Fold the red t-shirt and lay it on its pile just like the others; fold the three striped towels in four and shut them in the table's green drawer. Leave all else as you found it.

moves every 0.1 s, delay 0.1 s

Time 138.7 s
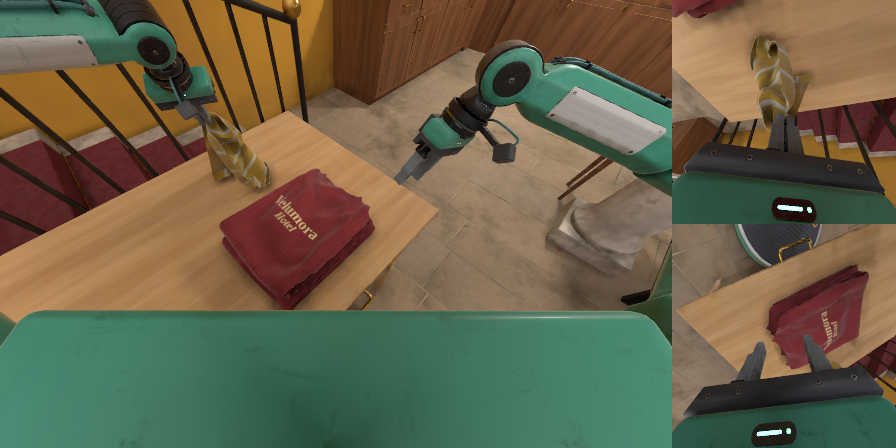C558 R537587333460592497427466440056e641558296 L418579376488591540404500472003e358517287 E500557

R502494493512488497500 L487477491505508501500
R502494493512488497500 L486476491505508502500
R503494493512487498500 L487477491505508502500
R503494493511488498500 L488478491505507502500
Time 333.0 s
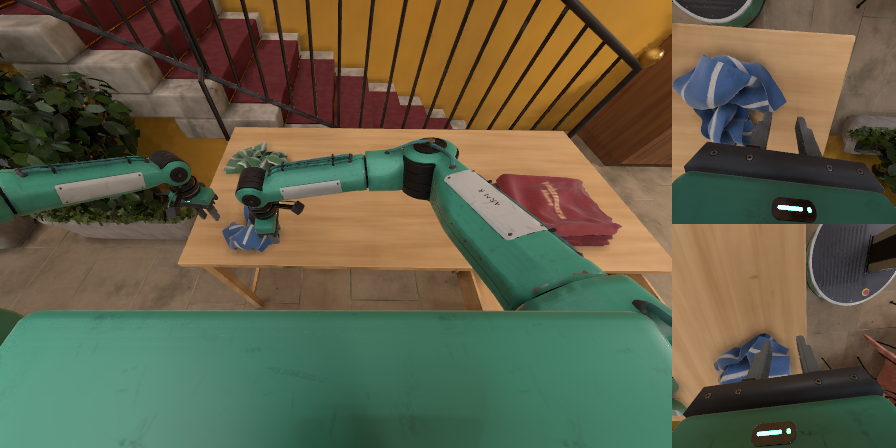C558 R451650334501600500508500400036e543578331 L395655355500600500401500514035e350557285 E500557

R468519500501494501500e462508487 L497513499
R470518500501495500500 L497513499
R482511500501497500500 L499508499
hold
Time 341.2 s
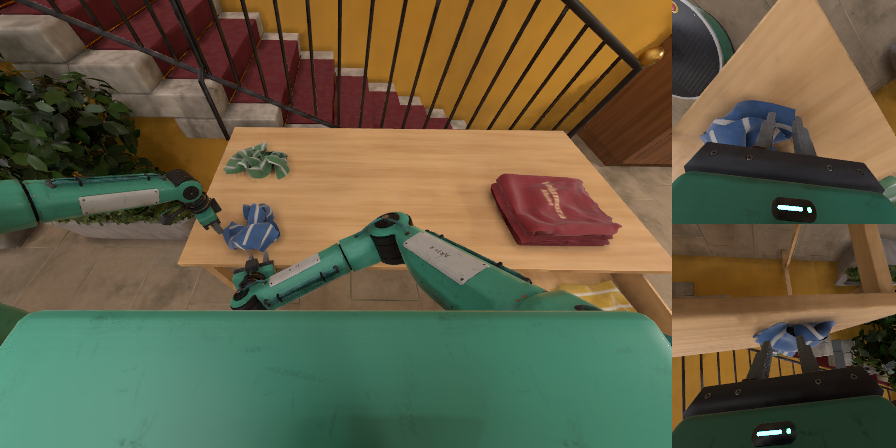C558 R436667327478553582404500474036e533613311 L397669352500600500441500581025e352562289 E500557

R500512508500500500497 L502512497500504500500
R501511507e497500499 L502512497500504500500
R501510506 L502510498500503500500
R500506508 L502507498500502500500
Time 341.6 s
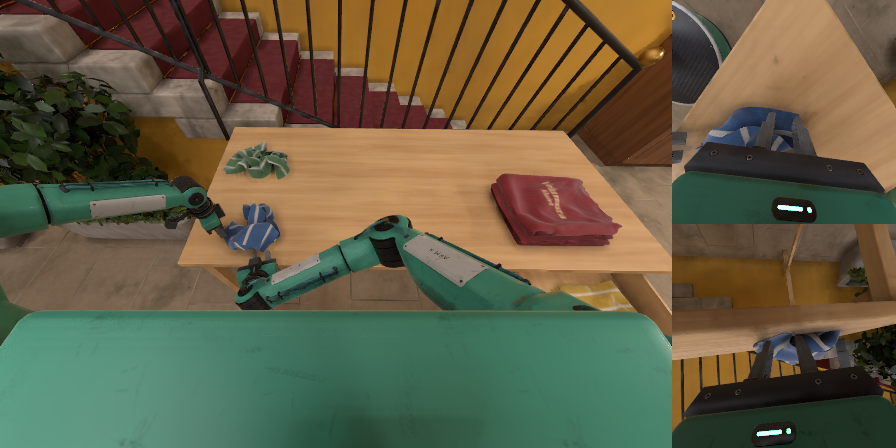C558 R436672330478553582403500474033e533613310 L397674352500600500446501584025e353564291 E500557

R500502508 L501504499
R500499508 L501501499
R500499508 L501501499
R500499509 L501502499
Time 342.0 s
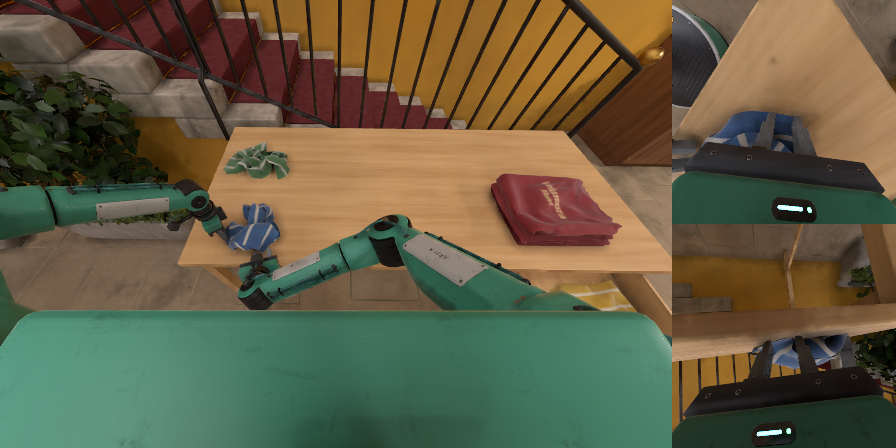C558 R435673334478553582403500474033e533613310 L397676351500600500447501585025e354565291 E500557

R500499509 L501502499
R500499508 L501501499
R499499507500500500494 L501502499500500500496
R499499505
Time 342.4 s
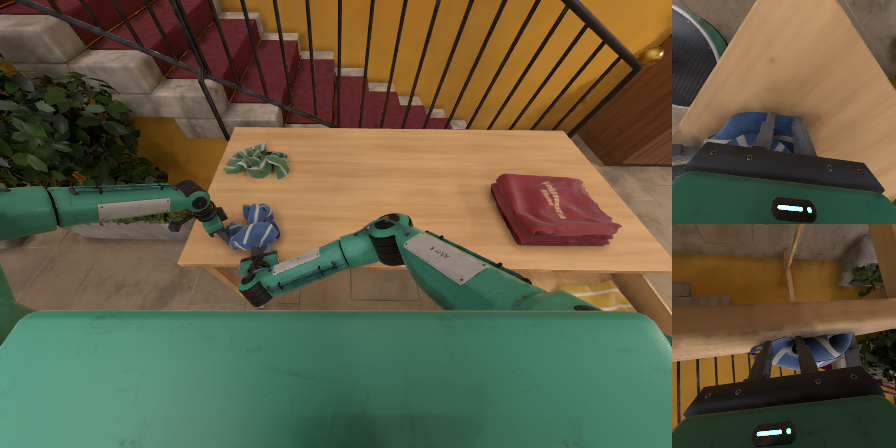C558 R435673338478553582404500474033e533613311 L397677352500600500447500585025e354565291 E500557

R498499502500500500493e495497501 L500502499500500500490
R498499499 Le503499505
R498499498500500500494 L501502498500500500495
R499500498
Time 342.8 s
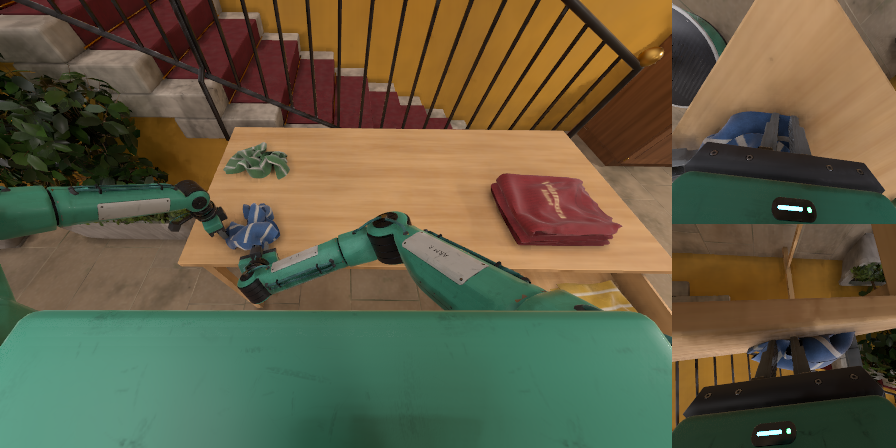C558 R434673339478553582403500474014e531612311 L397677352500600500447500585011e354564292 E500557

R498499498500500500495 L501502497500500500497
R498499499
R498499499500500500495 L501502497499500500495
hold
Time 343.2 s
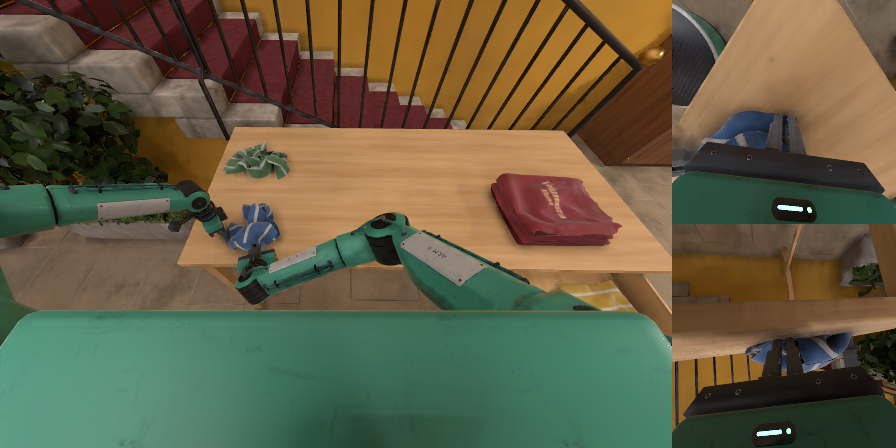C558 R433673339478553582403500474008e530612311 L397677352500600501447500585006e354564292 E500557

R499499498
R499499499
hold
hold
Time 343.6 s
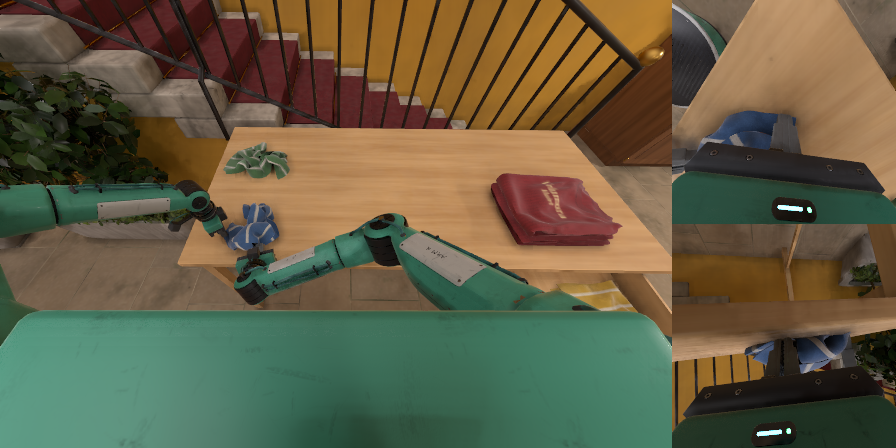C558 R432673339478553582403501474003e530612310 L397677352500600500447500585000e354564292 E500557

hold
R502492498 L501500498500500500510
R502485497 L501497498500500500512
R503483497 L500494498
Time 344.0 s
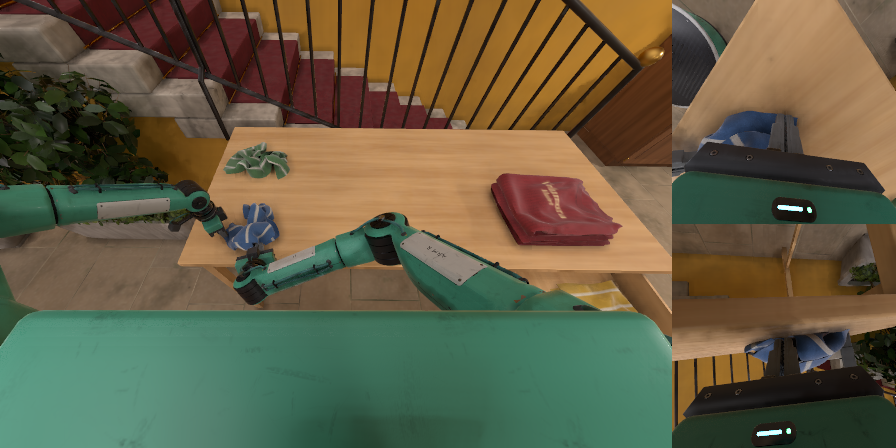C558 R432670338478553582403500474003e531611311 L397676352500600500447500585012e354564292 E500557

R504483497e503492507 L500492498500500501508
R504483497497499499500e505489509 L502492498
R504483498493498498500e509488511 L503492498500500500509
R505484499491498498500 L502492498
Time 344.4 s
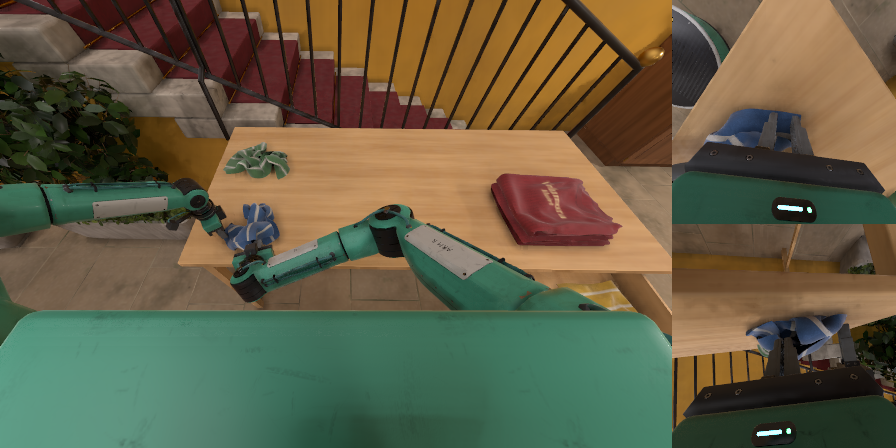C558 R434664337478556580404501473003e532608314 L398674351500600500447500585029e354563291 E500557

R505484499491497497500 L502493497500500500509
R505484499492497497500 L502493497
R505483498492497498500 L502493497500500500508
R505483498491498498500 L502492497
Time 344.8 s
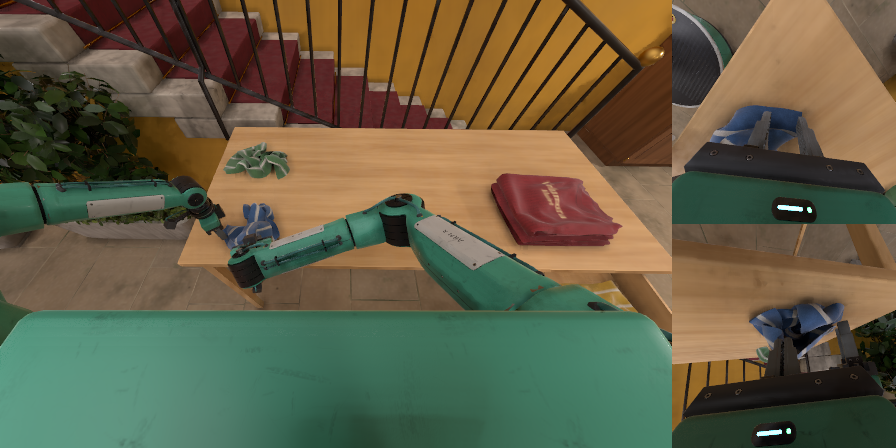C558 R435657337477567570405501468003e537604318 L398671350500600500447500585046e353562290 E500557

R505485498492498497500e505488508 L502493497
R503490499495498498500 L501495498
R501496499
hold
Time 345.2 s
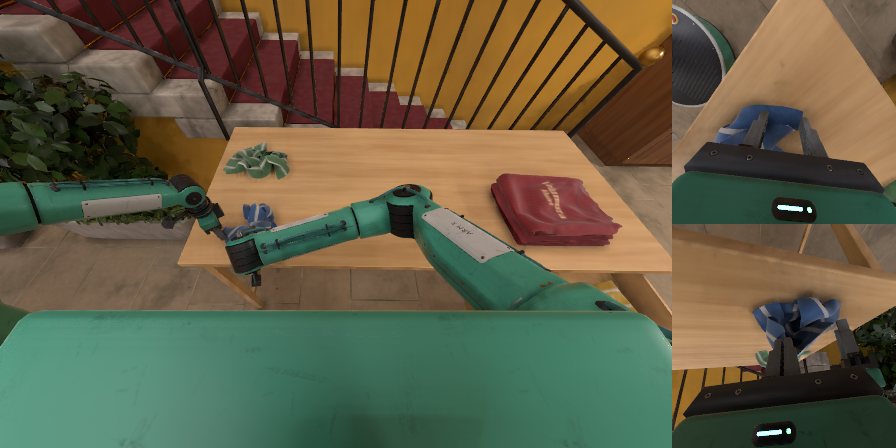C558 R437652337477575563406500466003e540600321 L398669350500600500447500585046e352561289 E500557

hold
L502505500
L503511501500501500503
L502513501
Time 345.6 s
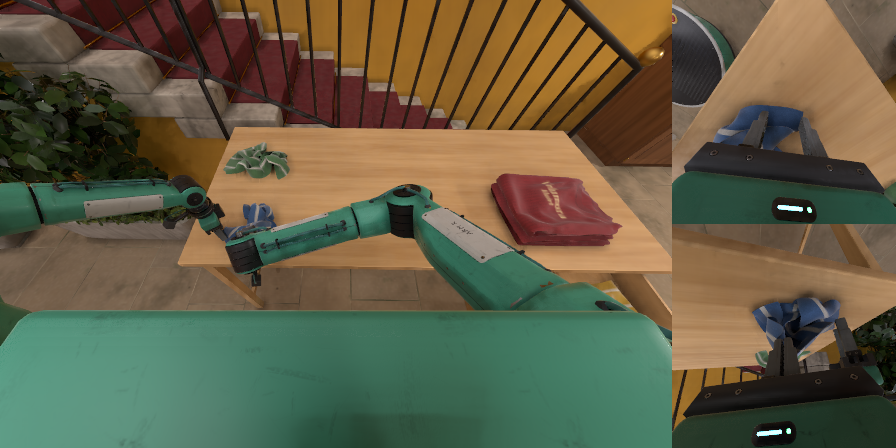C558 R437652337477574563406500466003e540600322 L399671350500600500447500585046e352562289 E500557

L501512501500501500500
L501508500
L501505499500501500497
L501503499500500500509
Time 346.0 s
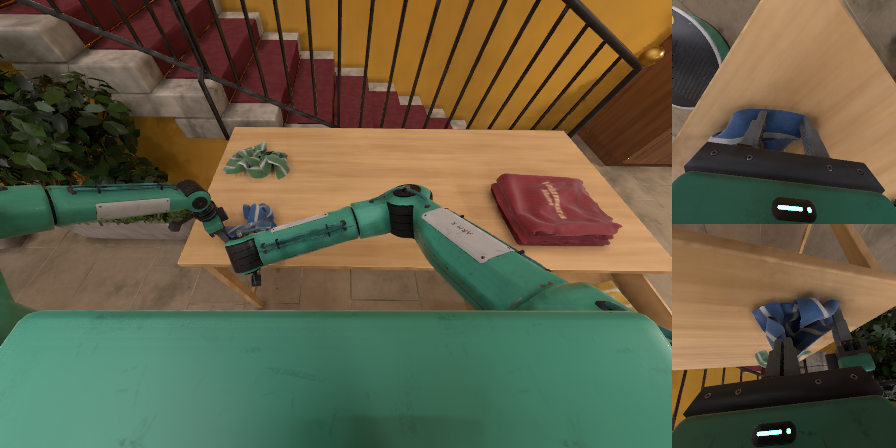C558 R437653337477574563406500466003e540600321 L399676351500600500448500586049e354564291 E500557

L501502499
L501501499
hold
hold
L501501499500500500495
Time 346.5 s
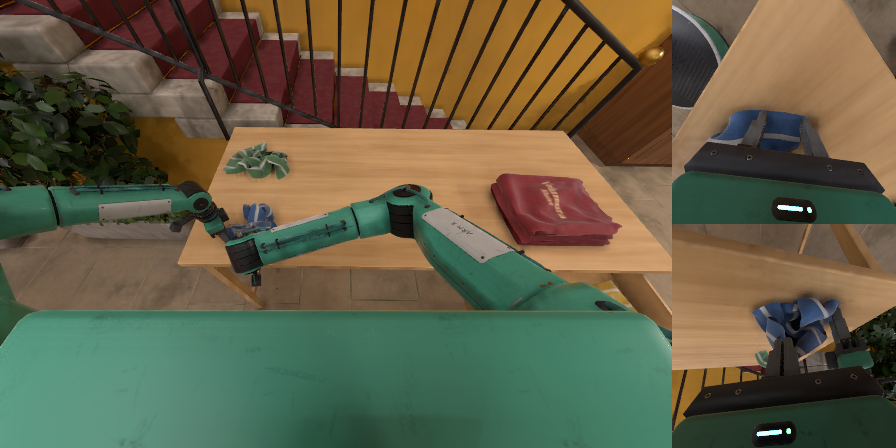C558 R437653337477574563406500466003e539600322 L399677351500600500448500586048e354565292 E500557

hold
hold
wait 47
L501501498500500500494
hold
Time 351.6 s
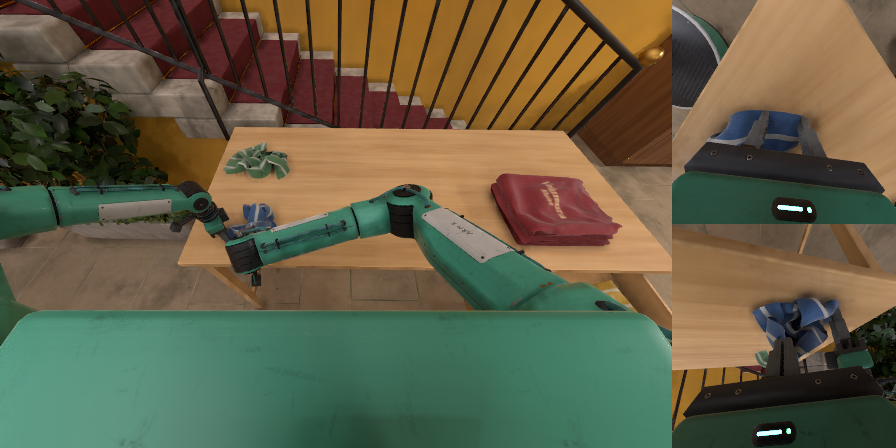C558 R437653337477574563406500466003e539600322 L399677351500600500448500586040e354565292 E500557

hold
hold
L500501498499500500495
hold
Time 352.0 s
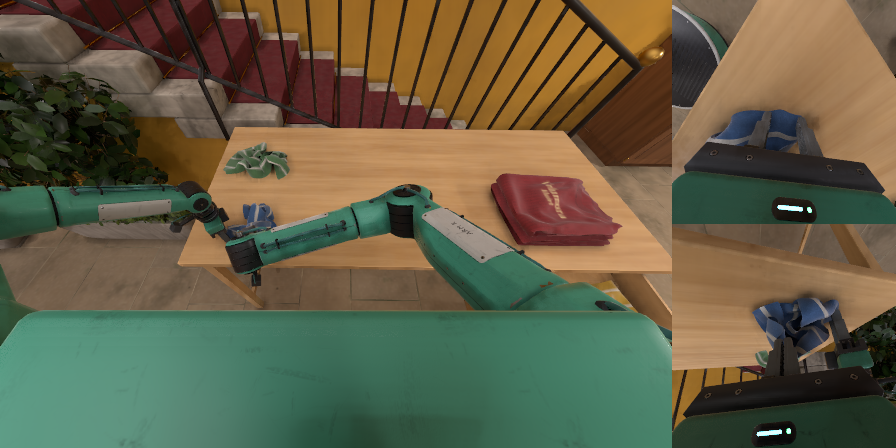C558 R437653337477574563406500466003e539600322 L399677351500600500448500586033e354565292 E500557

hold
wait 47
L500501498500500501494
hold
hold
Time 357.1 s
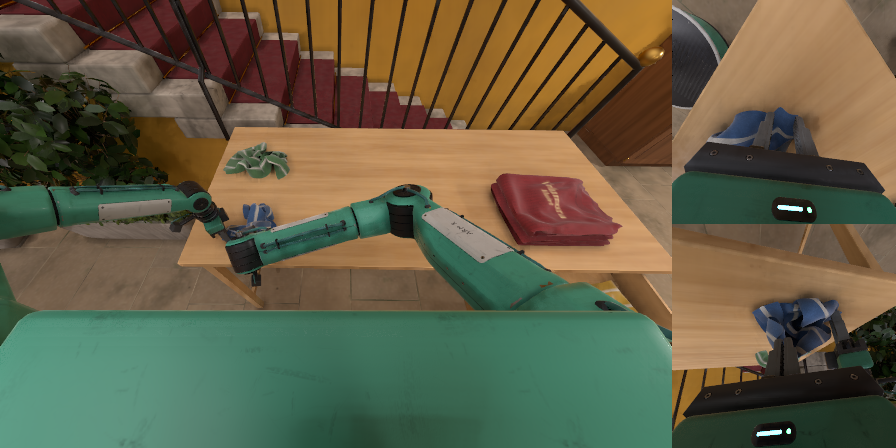C558 R436653337477574563406500466003e539600322 L399677351500600500448500586027e354565292 E500557

hold
L501501498500500500495
hold
hold
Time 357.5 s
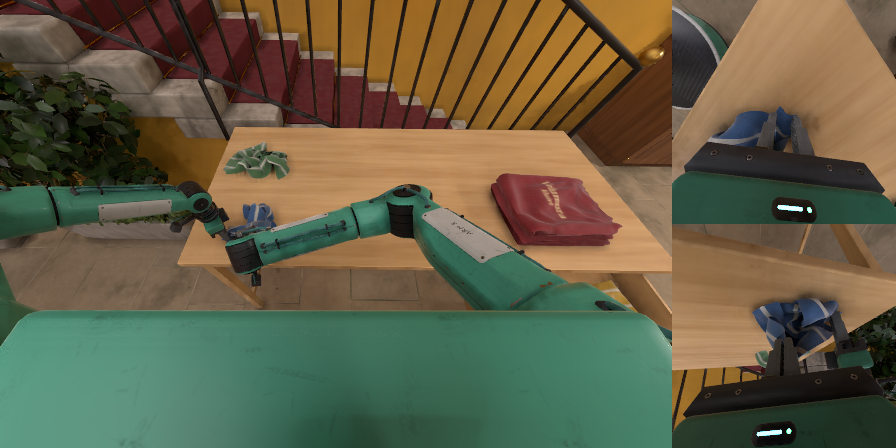C558 R436653337477574563406500466003e539600322 L399677351500600501448500586022e354565292 E500557

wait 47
L501501498499500500494
hold
L500501499500500500500
hold
hold
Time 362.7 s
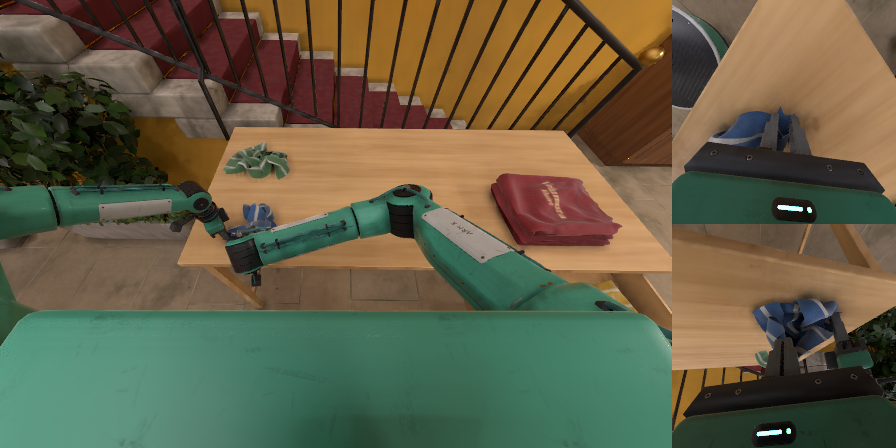C558 R436652337477574563406500466003e539600322 L399677351500600500448500586016e354565292 E500557

L500501498500500500495
hold
L500501498500500501497
hold
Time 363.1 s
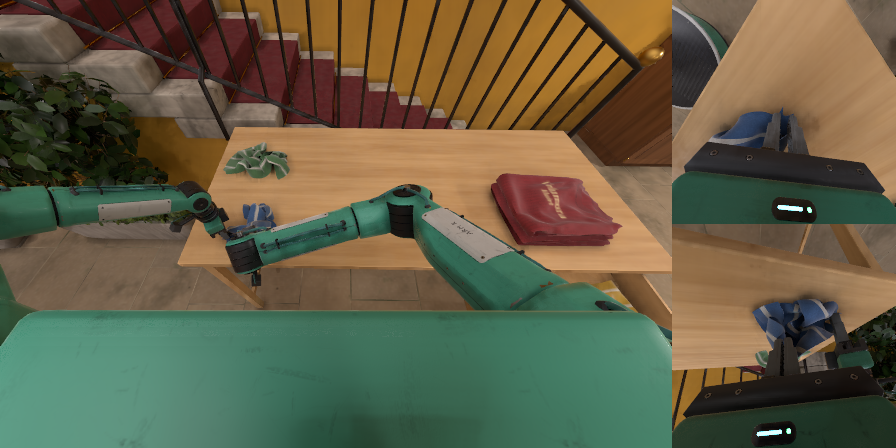C558 R436653337477574563406500466003e539600322 L399677351500600500448500586007e354565292 E500557

L500501499500500500504
L500501499500500500497
hold
L501501498500500500508
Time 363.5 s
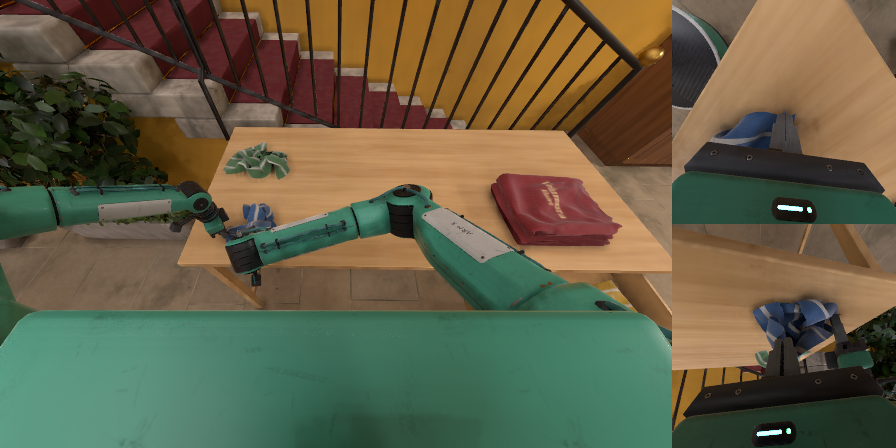C558 R436652337477574563406500466003e539600322 L399677351500600500449500586000e354565292 E500557

hold
L500501498500500500497
hold
hold
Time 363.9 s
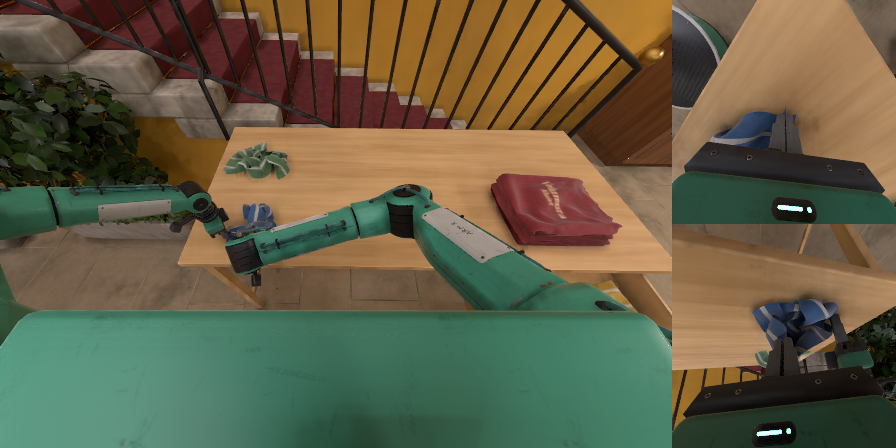C558 R436653337477574563406500466003e539600322 L399677351500600501449500586000e354565292 E500557

hold
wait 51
L501493498
L501484498
L501479499
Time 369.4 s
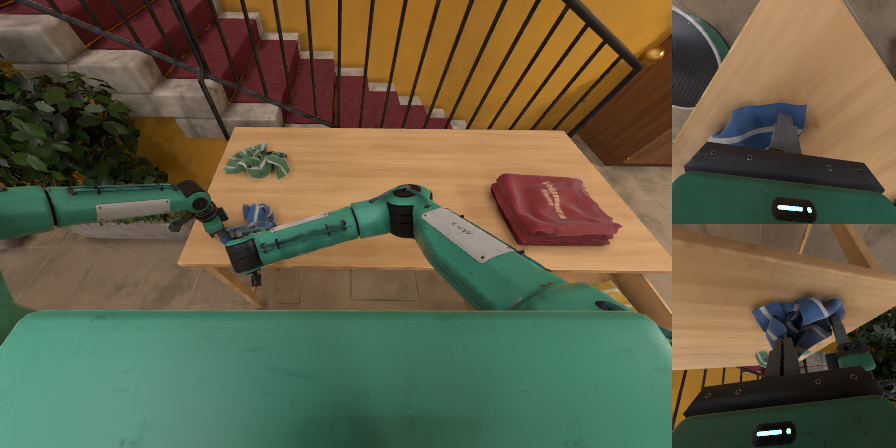C558 R437653337477574563406500466003e540600321 L399675351500600500449500586000e354565291 E500557

L501480499e499490500
L501487499e500493501
hold
hold
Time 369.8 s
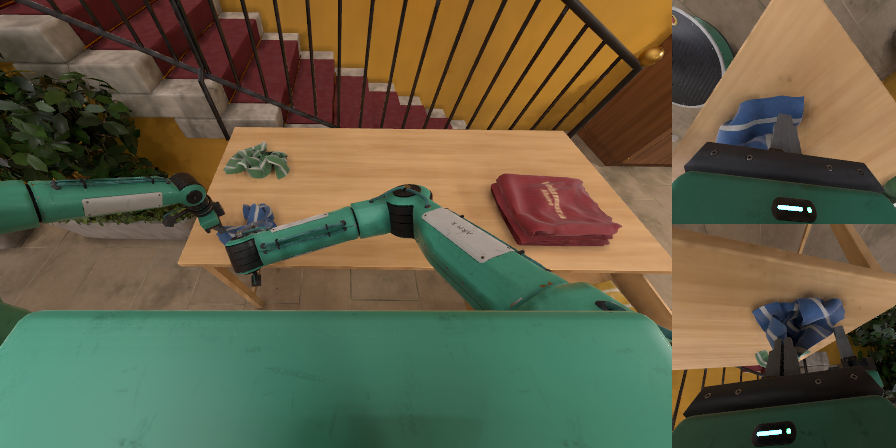C558 R437653337477574563406500466003e540600321 L399669351500600500449500586000e352561289 E500557

hold
L498498499499498500511
L495498500498497500522
L493498500499496499500
L493499500499496499511
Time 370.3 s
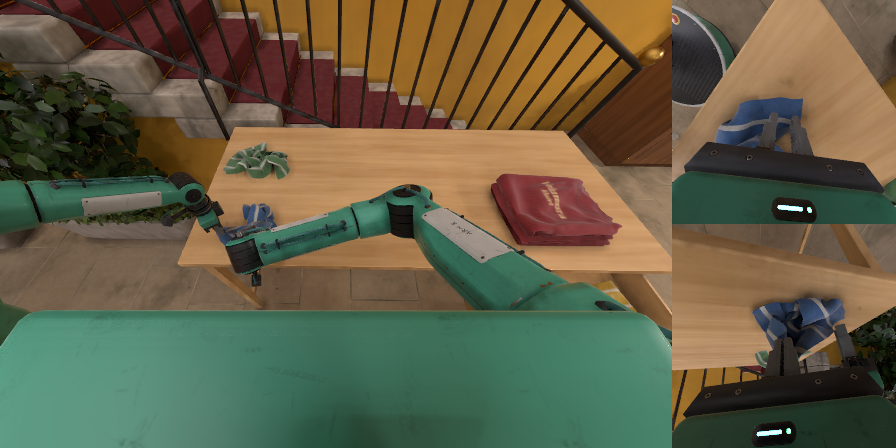C558 R437653337477574563406500466003e540600321 L398669351501600499446501584022e352561289 E500557

L494499500498496499500
L494499500498496499511
L494499500499496499500
L495500500499496500500
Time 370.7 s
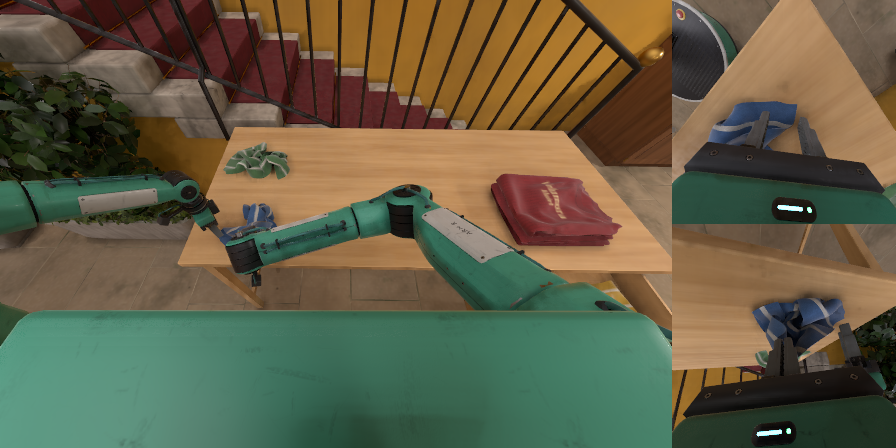C558 R437653337477574563406500466003e540600321 L394669351503600497441504581044e351561288 E500557

L498505500
L502511501
L503514501
L503513501
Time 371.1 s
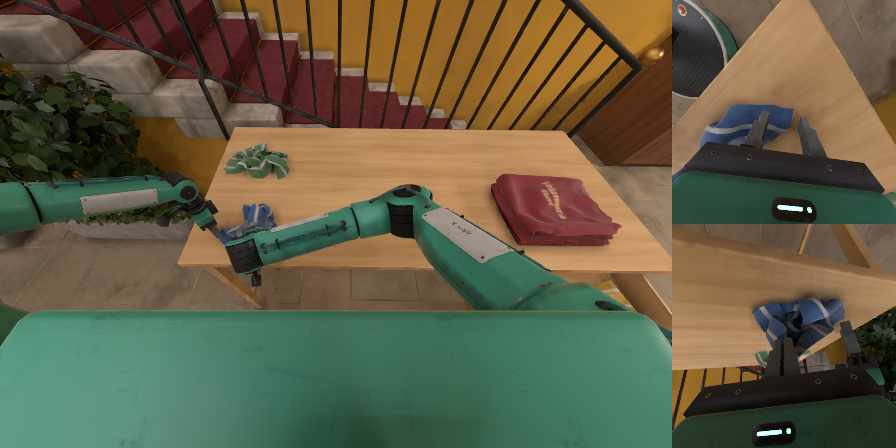C558 R437653337477574563406500466003e540600321 L393672352503600495439505579044e353564290 E500557

L502509500
L502505499
L501503499
L501503499500500500494
